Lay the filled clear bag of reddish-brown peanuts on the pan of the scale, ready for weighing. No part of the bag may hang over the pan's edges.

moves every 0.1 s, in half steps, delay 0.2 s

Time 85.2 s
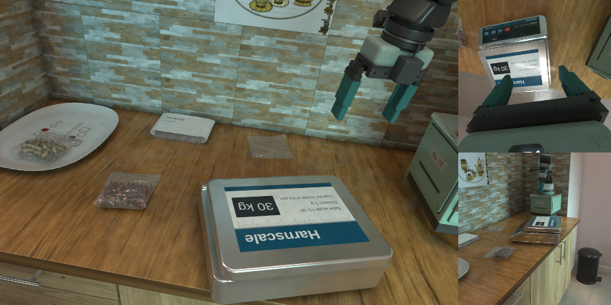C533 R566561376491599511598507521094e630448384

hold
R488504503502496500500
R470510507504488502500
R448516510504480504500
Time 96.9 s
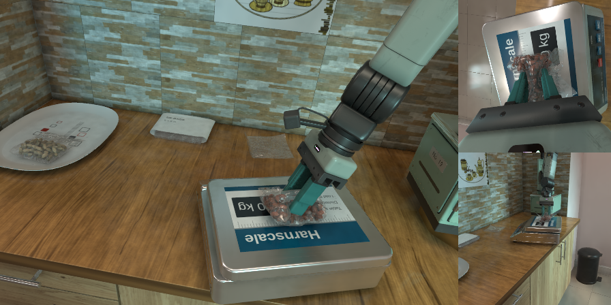C533 R538598358463593494483500599052e593469359

R500498498500500500528
R500500500
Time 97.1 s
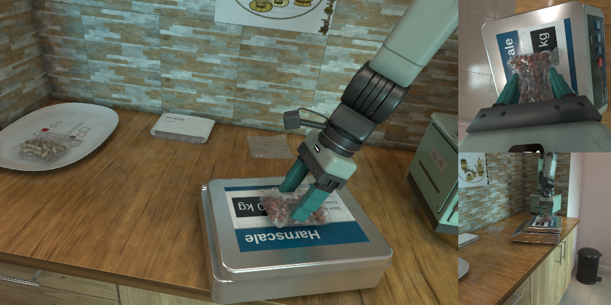C533 R538598358463593494483500599080e593469359

R500500500
R504488500
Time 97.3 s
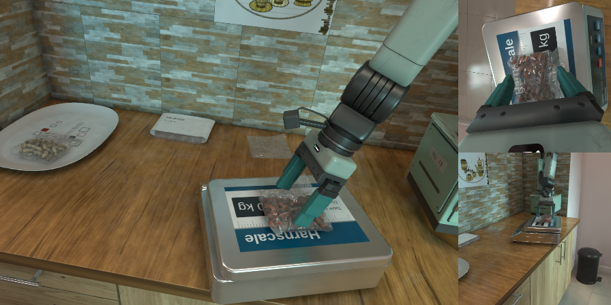C533 R538598358463593494483500599094e593469359

R508470500
R512454502
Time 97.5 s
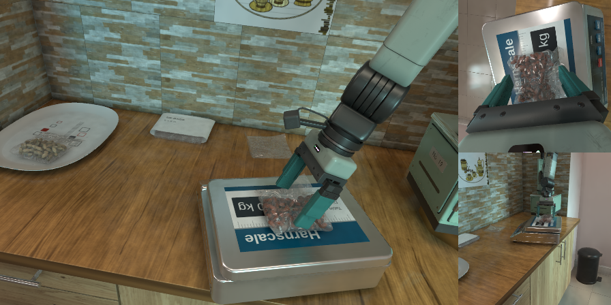C533 R538598358463593494483500599094e593468360

R514442505
R516432503
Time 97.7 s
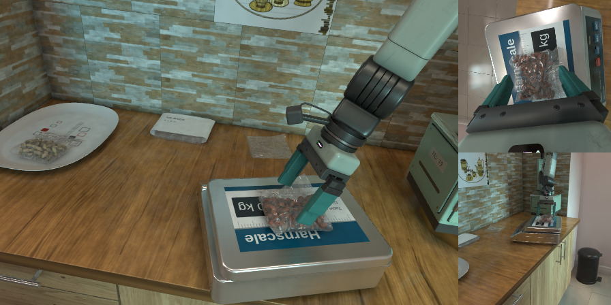C533 R539594358463593494483500599094e597465364

R518426503
R518422503
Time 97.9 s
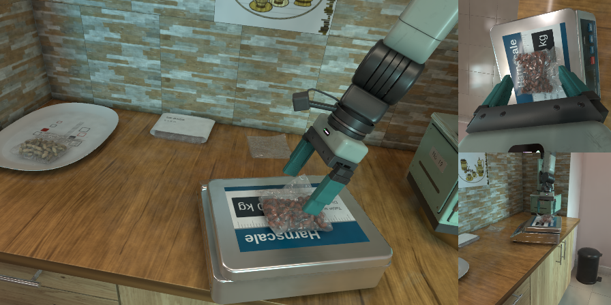C533 R541585358463593494483500599094e602459371

R516426503
R512438502
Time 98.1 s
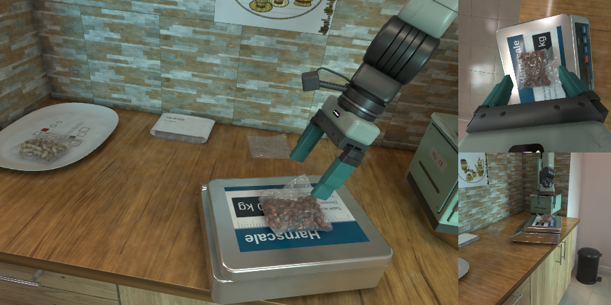C533 R543576359463593494484500599094e608455380

R508458500
R504476498
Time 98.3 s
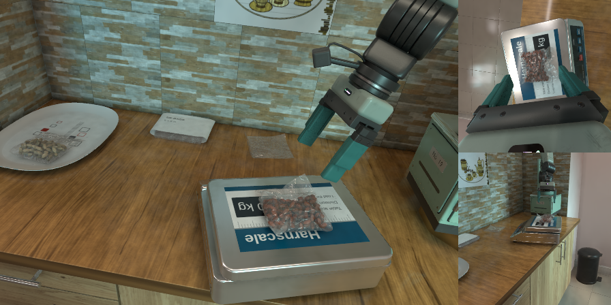C533 R544569359463593494483499599094e614452384

R502492498
hold
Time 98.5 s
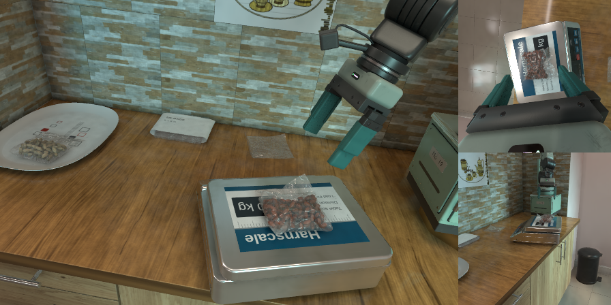C533 R545566359463593494483500599094e617451386

hold
hold
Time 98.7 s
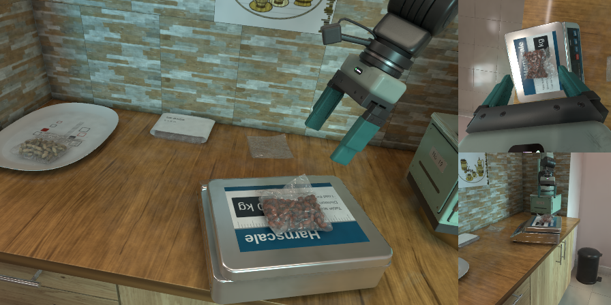C533 R545566359463593494483500599094e617451386

hold
hold
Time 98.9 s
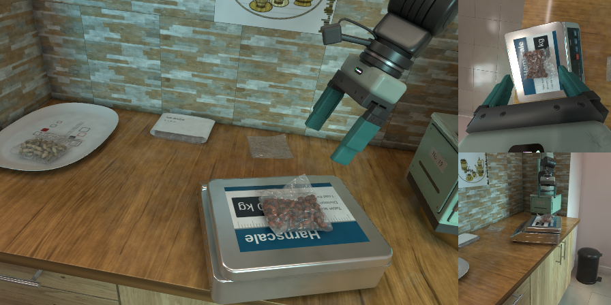C533 R545566359463593494483500599094e617451386

hold
hold
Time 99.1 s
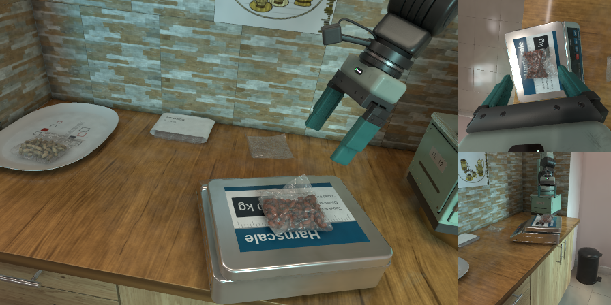C533 R545566359463593494483500599094e617451386

hold
hold
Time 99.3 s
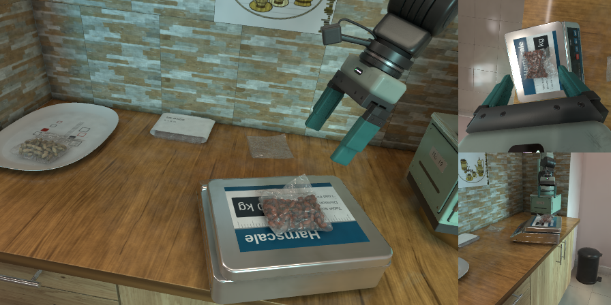C533 R545566359463593494483500599094e617451386

done
